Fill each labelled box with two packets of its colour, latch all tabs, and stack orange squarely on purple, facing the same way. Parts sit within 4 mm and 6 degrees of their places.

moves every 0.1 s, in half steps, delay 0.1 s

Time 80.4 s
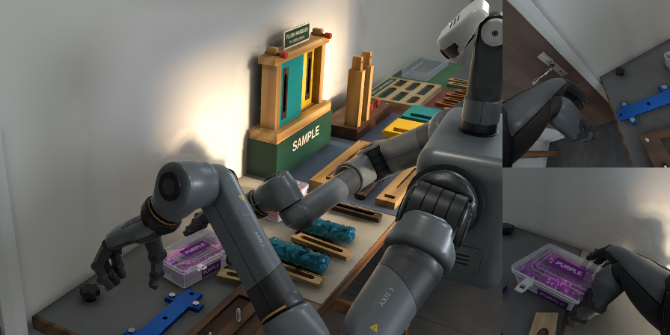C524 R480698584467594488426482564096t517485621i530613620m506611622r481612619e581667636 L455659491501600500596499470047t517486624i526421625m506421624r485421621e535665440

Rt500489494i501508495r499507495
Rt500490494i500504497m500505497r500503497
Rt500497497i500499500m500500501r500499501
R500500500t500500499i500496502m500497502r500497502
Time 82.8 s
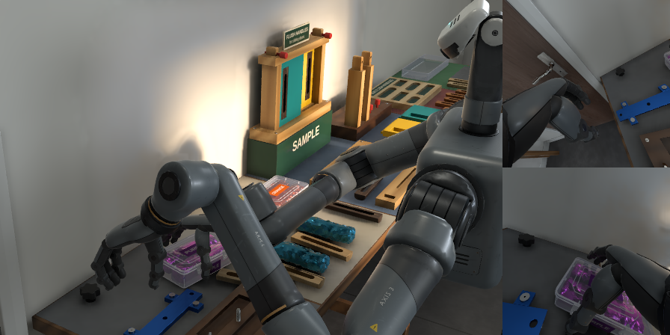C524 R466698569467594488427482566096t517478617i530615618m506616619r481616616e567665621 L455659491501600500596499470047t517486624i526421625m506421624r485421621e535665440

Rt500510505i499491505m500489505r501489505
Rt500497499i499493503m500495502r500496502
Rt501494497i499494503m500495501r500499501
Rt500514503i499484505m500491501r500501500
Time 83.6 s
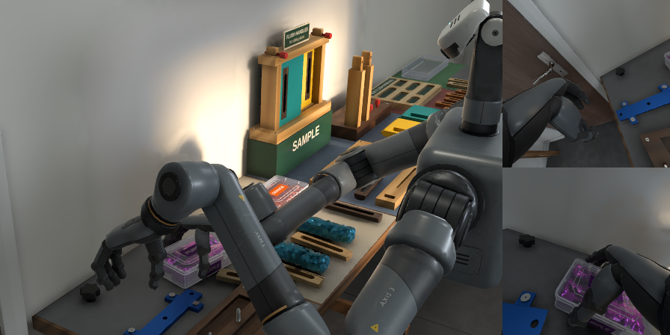C524 R466697569466593488427482566096t517486620i529606623m506604625r482606621e566665621 L455659490501600500596499470047t517486624i526421625m506421624r485421621e535665440

R500502503i498471505 L500500503
Ri498471505
hold
hold
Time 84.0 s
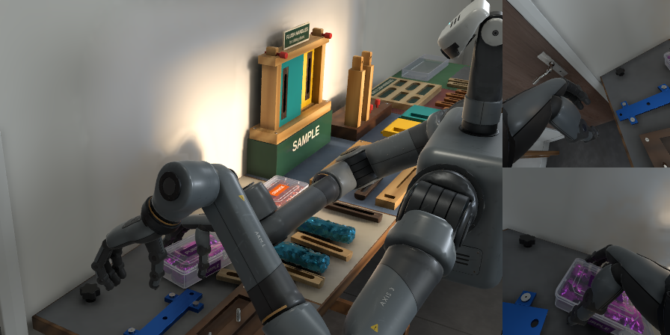C524 R466697569467593488427482566096t517487621i529607623m506605625r482606621e567665621 L455659491501600500596499470047t517486624i526421625m506421624r485421621e535665440

Rt499518503i499485504m500490501r500496501 Lt500505500i501494500m500494500r500495500
Rt499499499i500499500m500499500r500499500 Lt500511500i501489500m500489500r499489500
Rt499498499i500499500m500499500r500499500 Lt500516500i501484500m500484500r499484500
Rt499497498i500499500m500499500r500500501 Lt500518500i502484500m500483500r499485500
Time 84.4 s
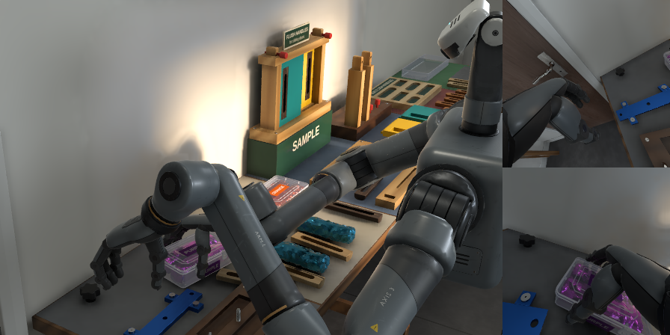C524 R466697569467593488427482566096t518486621i529609622m506607624r482608620e567665621 L455659491501600500596499470061t517492624i527414625m506414625r484414621e535665440

Rt499498499i500501499m500501500r500502500 Lt500516498i501485499m500484500r499487500
Rt499498499i500502499m500502500r500502500 Lr499491500
Rt499492497i501507496m500510495r499505496 Lr499493500
Rt499494497i501506496r499506496 Li500498500
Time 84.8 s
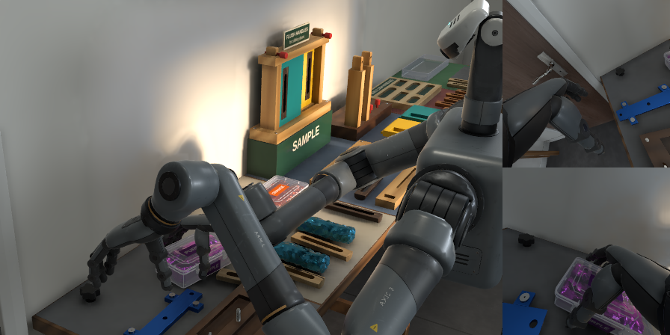C524 R466698569467594488427482566096t517483619i530611621m506608624r482610620e566665621 L455659491501600500596499470096t517509623i529397624m506396625r482398621e535665440

Rt500497498i500504498m500507496r499507496 L500500497m500499500
Rt500500499r500504498
Ri500499500r500501499 L500500500
hold
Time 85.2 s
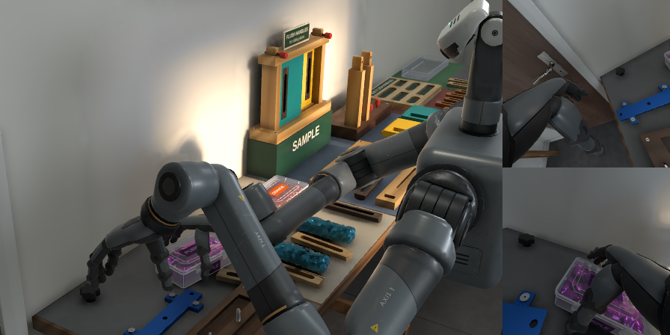C524 R466698569467594488427482566096t517478617i530616618m506617619r481616616e566665621 L455659490501600500596499470096t516511622i529396624m506395625r482395621e535665440

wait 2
R500486500 L503502518
R500462500 L505506551503500498500
R512448521e503482525 L507512584506502498500
R532452554499498498500e527486554 L510516609506502498500
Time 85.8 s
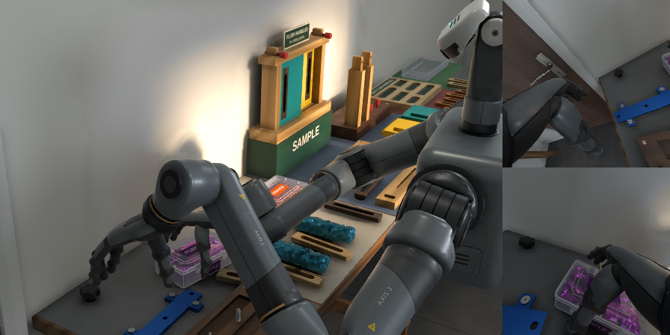C524 R466694569467594488427482566096t517478617i530615618m506617619r481616615e566664621 L455660495502600501595499470096t516511622i529397624m506395625r482395621e534665441

R549466588496498495500e554494577 L512518622506502498500
R559482605495498496500e574498585 L513516627508504497500
R563492610495498496500e587496583 L513518624508504497500
R566494611494498495500e595490577 L517518621509502499500
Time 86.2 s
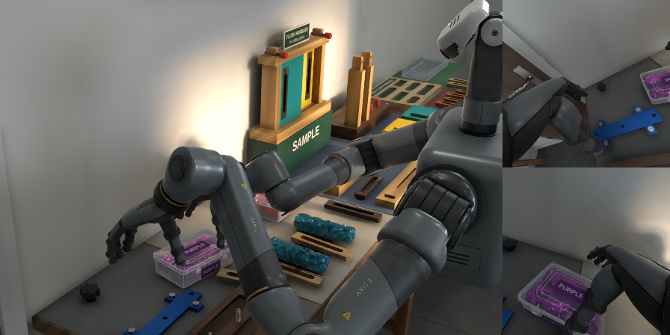C524 R475686585468594486426485565096t517478617i530615618m506617619r481616615e576662636 L458664520504600506595498468096t517511622i529397624m506395625r482395621e525666451

R566494608495498494500e599482569 L524520618509502499500
R564494609496498495500e601474560 L531520618509502496500
R564496609496498495500e604466555 L537520616509502496500
R566496608495498494500e607456548 L543520614508502497500
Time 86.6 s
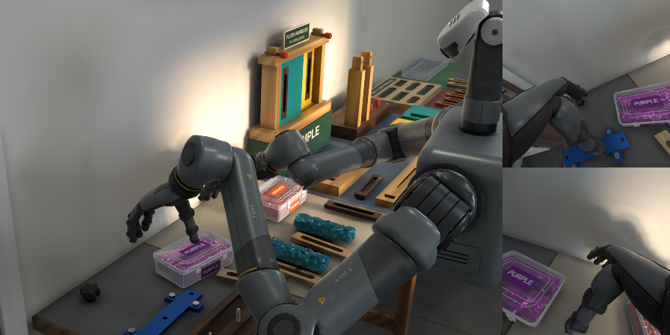C524 R488685605471594482424489565096t517478617i530615618m506617619r481616615e598659651 L462667543506599511594498467096t517511622i529397624m506395625r482395621e518668465

R568494607494498495500e607446538 L551518611508502497500
R570494607495498496500e607436528 L556518608509504499500
R572494606496498495500e603426519 L560520607509504499500
R574494605496500495500e596412509 L560520607508502497500
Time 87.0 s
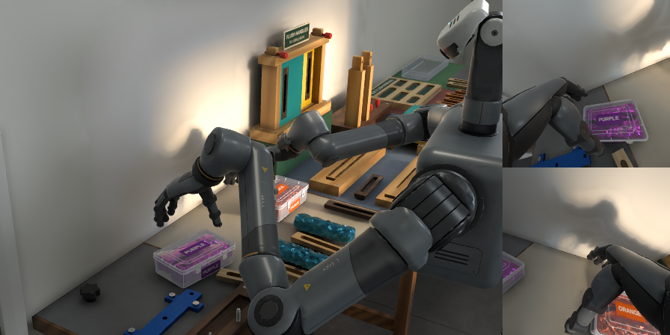C524 R504684631475594478423495563096t517478617i530615618m506617619r481616615e621647659 L473672571509598517593497465096t517511622i529397624m506395625r482395621e516671480

R574496602496500495500e589400500 L562520606509502496500
R577496602495498494500e579384490 L562520606509502496500
R577494602495498494500e559372479 L561520604508502497500
R578494601496498495500 L561520604508502497500
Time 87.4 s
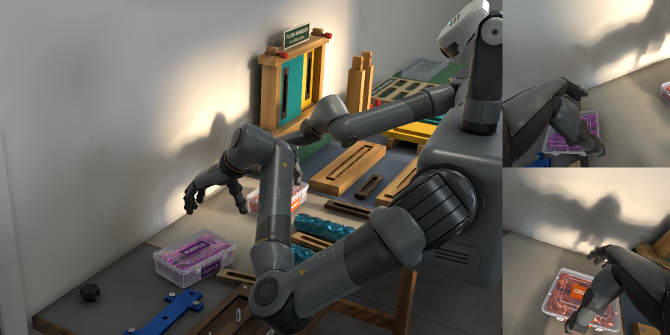C524 R518683651478594475422498563096t517478617i530615618m506617619r481616615e640626659 L485676592512597522593497463096t517511622i529397624m506395625r482395621e517672495

R570494590495500496500 L561520604508502497500
R557494575 L562520606508504497500e509484570
R537496547499500498500 L555518596508502497500e490462551
R517498520 L542514575508500497500e480454537
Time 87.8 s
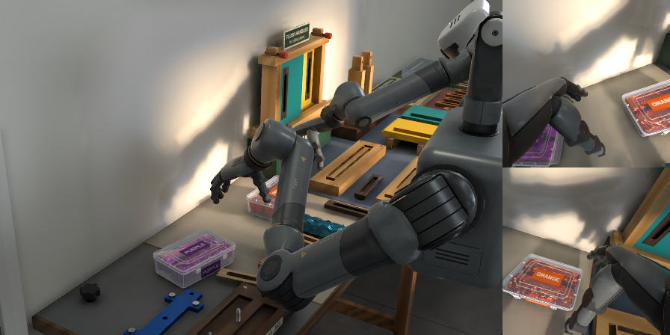C524 R535682672481594471422503562096t517478617i530615618m506617619r481616615e646603653 L500680618516595526592496461096t517511622i529397624m506395625r482395621e520671512

L526508546e484464522
R499500498 L510504517e490484507
hold
hold
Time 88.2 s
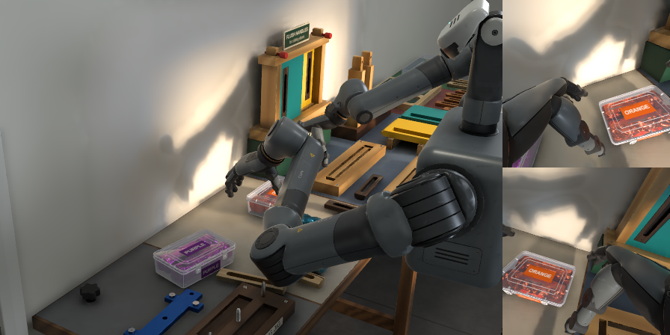C524 R537682675481594471421503562096t517478617i530615618m506617619r481616615e646600652 L507682629517594529592496460096t517511622i529397624m506395625r482395621e517664518

R501498502
R503500500 L500500500
hold
hold
